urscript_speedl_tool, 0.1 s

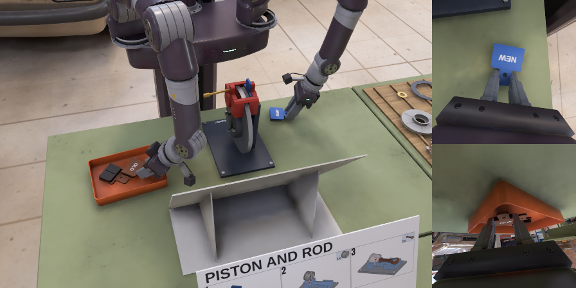R -186 784 661, -60 75 27, -41 1 -91, 38. L 269 802 930, -34 94 2, 6 0 100, 24. Base. Camera 1619, 1 72 70, 100 -2 0

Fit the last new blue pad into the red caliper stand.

speedl(in_tool([-0.045, 0.000, -0.084, 0.00, 0.00, 0.00]), a=5) # right
rq_move(153) # right
speedl(in_tool([0.030, 0.004, -0.083, 0.00, 0.00, 0.00]), a=5) # left
rq_move(255) # left
set_base([0.000, 0.000, 0.00])
